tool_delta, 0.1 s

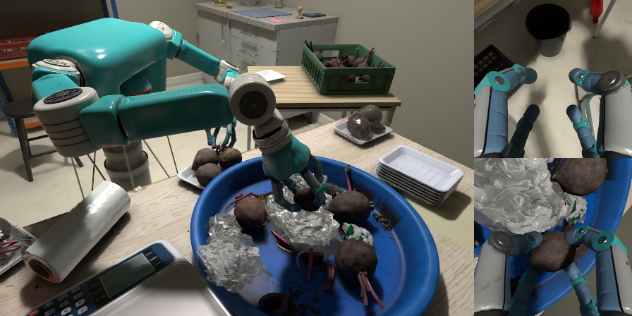R 128 360 397, 50 86 -8, 47 -35 -81, 37, tips 0 -24 123, 27 0 123, 0 26 123, -26 0 123. L -61 520 826, -22 68 -70, -82 -52 -25, 50, tips 0 32 123, 32 0 123, 0 -32 123, -32 0 123. Camera 1203, 0 57 82, 100 0 0

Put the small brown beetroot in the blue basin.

R451519507501495503485t500515494i480500491m500480492r520500492 L500500500500500500501t500500500i500500500m500499500r500500500
